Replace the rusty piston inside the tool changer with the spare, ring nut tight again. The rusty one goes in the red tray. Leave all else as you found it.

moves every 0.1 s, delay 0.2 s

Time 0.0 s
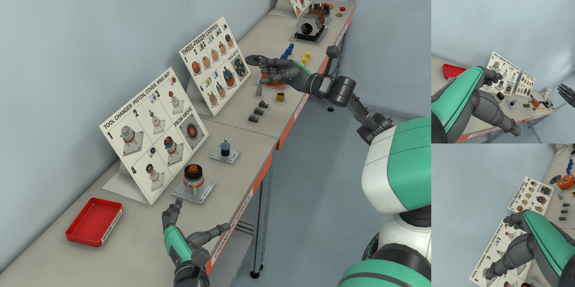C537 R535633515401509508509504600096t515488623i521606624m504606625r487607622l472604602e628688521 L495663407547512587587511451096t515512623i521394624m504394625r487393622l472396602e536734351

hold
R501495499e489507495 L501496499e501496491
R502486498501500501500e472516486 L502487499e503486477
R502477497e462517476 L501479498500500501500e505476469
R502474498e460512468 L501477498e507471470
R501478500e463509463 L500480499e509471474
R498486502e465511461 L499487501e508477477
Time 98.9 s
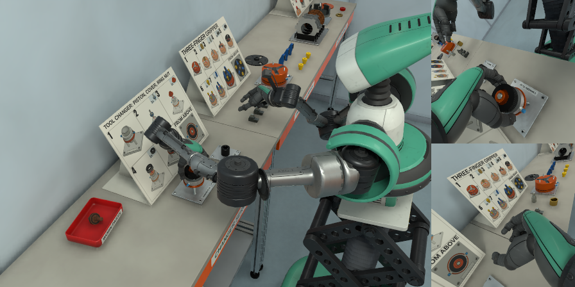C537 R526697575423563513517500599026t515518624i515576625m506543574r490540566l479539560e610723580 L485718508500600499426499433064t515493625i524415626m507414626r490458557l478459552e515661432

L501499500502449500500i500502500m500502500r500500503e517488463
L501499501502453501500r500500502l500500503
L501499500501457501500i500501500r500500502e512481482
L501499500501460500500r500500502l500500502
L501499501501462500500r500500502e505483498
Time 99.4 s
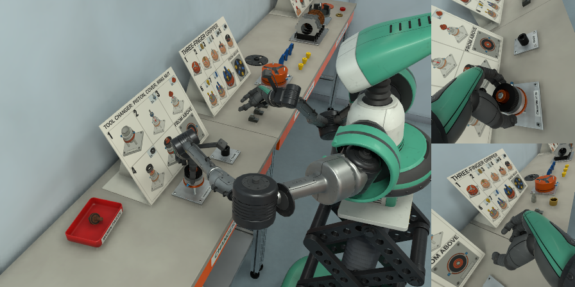C537 R526697575423563513517500599026t515518624i515576625m506543574r490540566l479539560e610723580 L485718507500600499512499401067t515494625i524413626m506412625r490460564l479461558e523655411

L501500501500462500500
L500499501500460500500e498486509
L499499501500458501500
L499498500500454501500
L500498501500448501500e486491535
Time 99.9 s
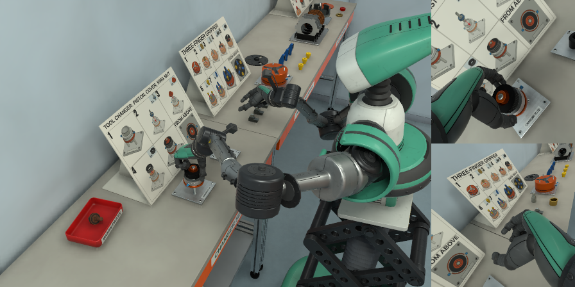C537 R526697575423563513517500599026t515518624i515576625m506543574r490540566l479539560e610723580 L486718507501600500574499433067t515494625i524413626m506412625r490460566l479461559e525647410

L501499501500444500500e485488547
L500499501500443500500
L500501500499443500500e488498554
L501499500499444500500
L502499500499449499500e494505545
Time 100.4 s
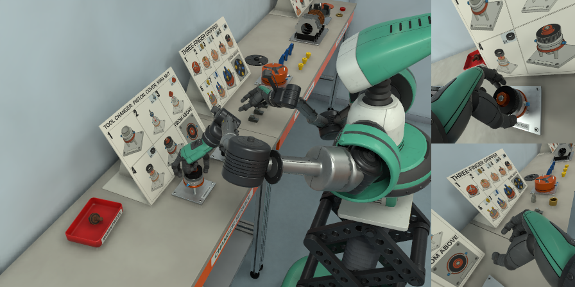C537 R526697575423563513517500598026t515518624i515576625m506543574r490540566l479539560e610723580 L485718508500600502597499524067t515494625i524413626m506412625r490460566l479461559e519643428

L502500500499455499500
L502500500499470499500
hold
hold
L501500500500500500500
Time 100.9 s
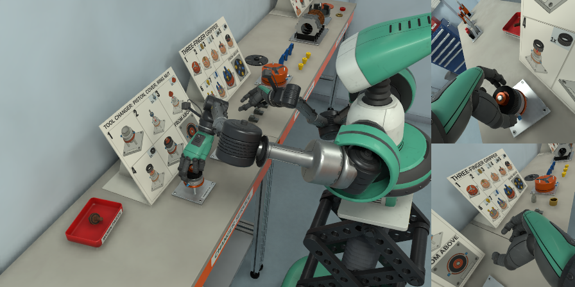C537 R526697575423563513517500598026t515518624i515576625m506543574r490540566l479539560e610723580 L485718508500600500555500584067t515494625i524413626m506412625r490460566l479461559e516645448

hold
Lt500499500m500501500
R500500500 L500499500500502500500t500494500i500506500m500507500
L500499500500504500500t500488500i500511500m500512500
L500500499500506500500t500495500i500502500m500502500
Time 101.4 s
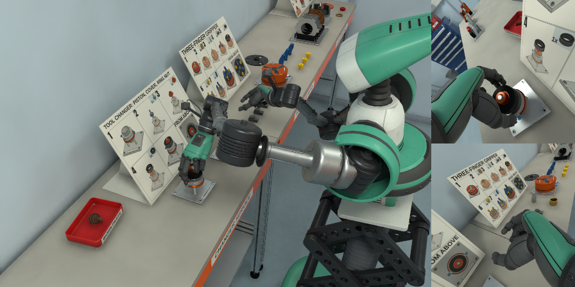C537 R526697575423563513517500599026t515518624i515576625m506543574r490540566l479539560e610723580 L485718508500600500555500584066t515494625i524413626m506413625r490460566l479461559e516646449

L500500499500507500500t501482498i499507499m500507498r500500498l500500498
L500500500500521500500t502467493i499514498m500514496r500500497e501494487
L499500500499540500500t502459489i498519497m499519495l501500497
L499500499499552500500r500500497e506491457
L499500498500556500500t503458487i498521496m500522494r500500497l501499498
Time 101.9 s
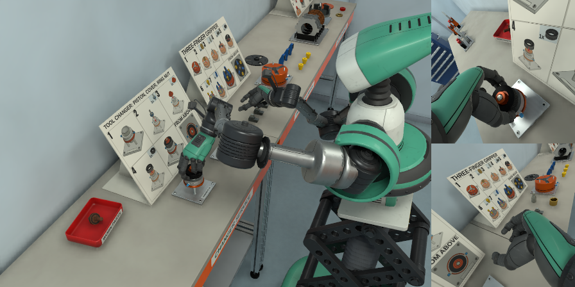C537 R526697575423563513517500599026t515518624i515576625m506543574r490540566l479539560e610723580 L486718508500600500574500567051t516486624i524421625m506420625r490460564l478461558e516644446

L499500498500557500500i499520496m500520494r500500497l501499498
L499500498500557500500t502460488i499519497m500519495r500500497l500500498e514507449
L499501499500554501500t500463490i499517497m500517496l500500498
L499501499500551501500t499468492i499514498m500514497r500499497l500500498
L499501498500548500500t498474494i499511498m501512497l500499498e511509475
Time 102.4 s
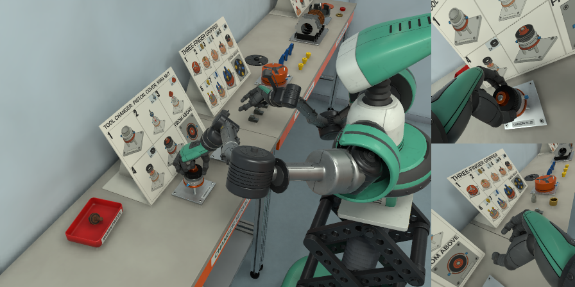C537 R526697575423563513517500599026t515518624i515576625m506543574r490540566l479539560e610723580 L486718508501600500596499471050t518486625i524421625m505421625r491460560l479460554e521644421

L498502498500543500500t497479496i499509499m500510498
L498502498501539500500t497481497m500509498r499499498l500499499
L498501499500538500500t497478496m500511498l500499499e498515495
L498502498500538500500t498472494i498513498m500514497r499499499
L498502498500538499500t499465491i498517497m500517495r500499499
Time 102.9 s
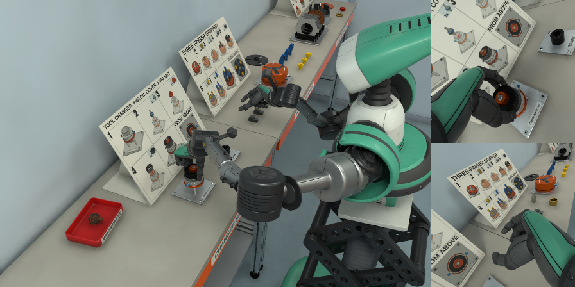C537 R526697575423563513517500599026t515518624i515576625m506543574r490540566l479539560e610724580 L486718508500600500545500411051t517486624i524421625m506420625r490458557l479459552e525648409

L498502499500542499500t500462489i498519496m500519494
L498502499500548499500t500461488i498520496m499520494r500499500
L498502499500553499500
L498501499500556499500t500463490i498519497m500519495
L499501500499556500500t499467491i498517497m500518495e484507552
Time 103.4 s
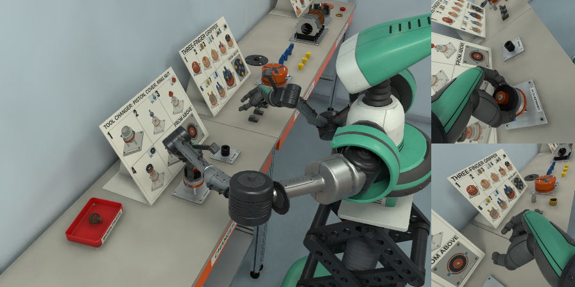C537 R526697575423563513517500599026t515518624i515576625m506543574r490540566l479539560e609724580 L486718508500600500469500405050t517485624i524421625m506420625r490457556l478458551e521657415

L499501500499556500500t498471493i498515498m500516497
L499501500499554500500t498475494i498513498m500514497e492500557
L499501500499547499500t498477495i498512498m500513497
L500500501499535500500t499479496
L500500501499518500500t500477496
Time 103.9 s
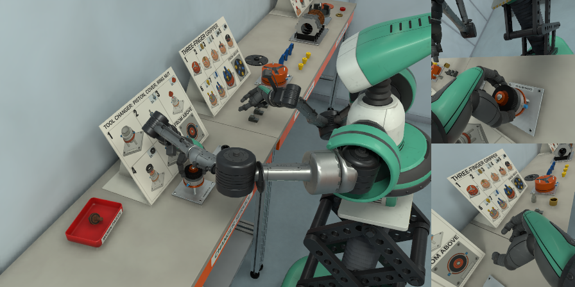C537 R526697575423563513517500599026t515518624i515576625m506543574r490540566l479539560e610723580 L485718507500600501403500475051t515485624i524420625m506419625r490457556l478458551e514661440

Lt501472494i499514498m500515496
Lt501468492i498516498m500517496
Lt502464490i498518497m500519495
L500500501499499500500t501479497i499510499m500511498
L500500501500496500500t500498500i500501500m500501500
L500500500500494500500t500501500i500499500m500499500
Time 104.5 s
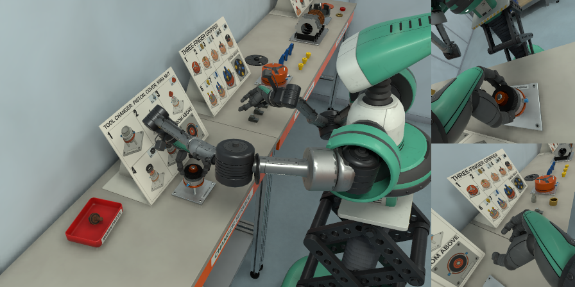C537 R526697575423563513517500599026t515518624i515576625m506543574r490540566l479539560e610723580 L485718507501600501400501498051t515486624i524421625m506420625r490457556l478458551e514661449

L500501500500494501500t500501500i500498500m500498500
L500501501500485501500t500502500i500498500m500498500
L499500500500465500500t500502500i500498500m500498500e502497466
L500500499501450500500t500507500i499493500m500494500r500501502l500501501
L500500498501444500500t500506500m500496500r500501504l500501503e509496443
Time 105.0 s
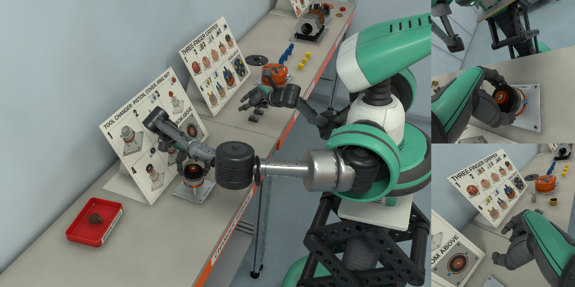C537 R526697575423563513517500599026t515518624i515576625m506543574r490540566l479539560e610723580 L485718508500600500401500484056t515489624i525418625m506417625r490457556l478458551e514661446

L500499499501443500500t500503500i499496500l500501504
L500499500502443500500i500501500r500501506l501503504e517492449
L501499500502446500500i500501500l501502504
L501499500502451500500r500501504e516487468
L500499500501455501500r500500502
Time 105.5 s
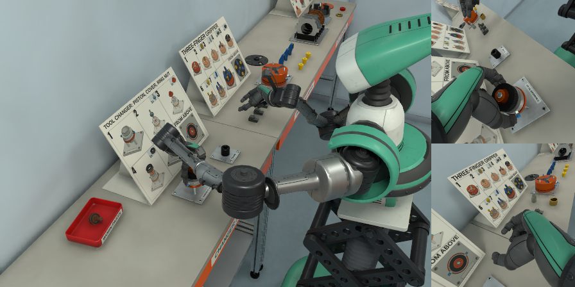C537 R526697575423563513517500599026t515518624i515576625m506543574r490540566l479539560e610723580 L485719507500600499458499409067t515494624i524412625m506413625r490459561l478460555e519658419

L500499500501459501500r500500502l500500502e510482486
L501499501501461500500
Re500499500 L502499501500462500500e503497496
Re499500500 L501500500500460500500e499507500
L499500500500457501500
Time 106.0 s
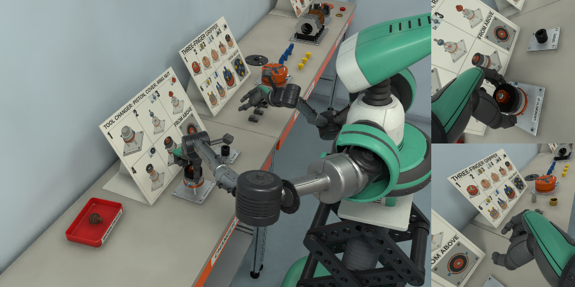C537 R526697575423563513517500599026t515518624i515576625m506543574r490540566l479539560e610723580 L485718507501600500538500407067t515494624i524413625m506413625r490459566l479461559e525650409

L499499501500454501500
L500499501500449501500
L500499501500445501500e483491542
L500499501500443501500
L500499500499443500500
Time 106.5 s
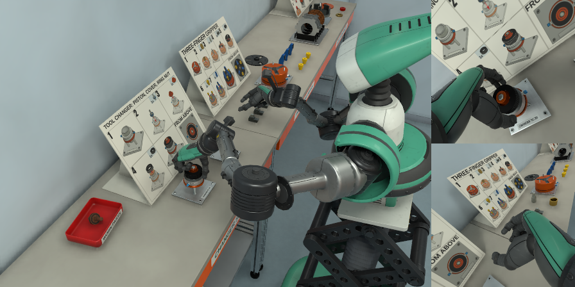C537 R526697575423563513517500599026t515518624i515576625m506543574r490540566l479539560e610723580 L486718507501600501593499464067t515494624i524413625m506413625r490459566l478461559e522651415

L500499500499443499500e489499552
L501500499499446499500
L502499500499452500500e496503542
L502500500499464499500e499498532
L501500500499481499500
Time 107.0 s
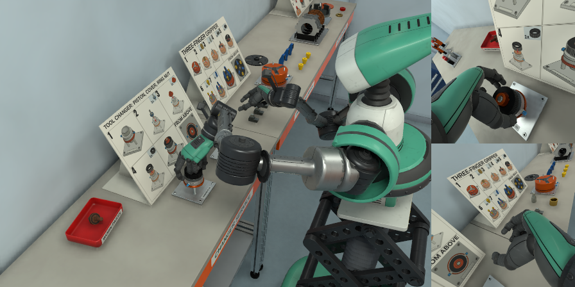C537 R526697575423563513517500598026t515518624i515576625m506543574r490540566l479539560e610723580 L485718508500600501579499561067t515494624i524413625m506413625r490459566l478461559e515650440

hold
hold
hold
L501499500500503500500t500495500i500505500m500504500
L500500500500505500500t500490500i500510500m500510500
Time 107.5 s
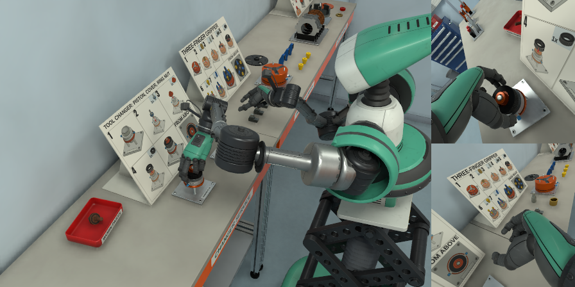C537 R526697575423563513517500599026t515518624i515576625m506543574r490540566l479539560e609724580 L485718508500600500554500584067t515494624i524413625m506413625r490459566l478461559e515649448

L500500500500506500500t500495500i500502500m500502500
L500500500500510500500t501483498i500507499m500507498r500500498l501499498e501496494
L500499499500527500500t502469494i499513499m500513497r500500497
L500499499500545500500t503460489i498519497m499519495l501500497e504491467
L499500498500554500500t502461489r500500497l500500497
